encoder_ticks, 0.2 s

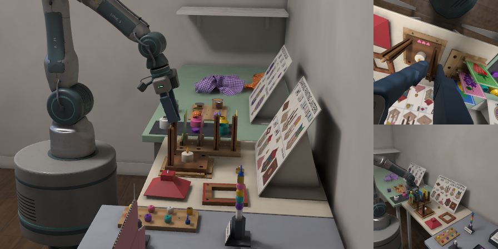R joints 58 -11 138 3 36 -8, 228 -299 141, 18 -23 -96, 79 62 0, 17. Torso joints 26. Base. Camera -904 -1454 637, 68 66 -30, 70 -71 1
2704,1927,3618,2081,2456,1957,17,26,0,0,2048

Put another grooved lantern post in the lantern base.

2707,1938,3623,2086,2441,1944,0,26,0,0,2048
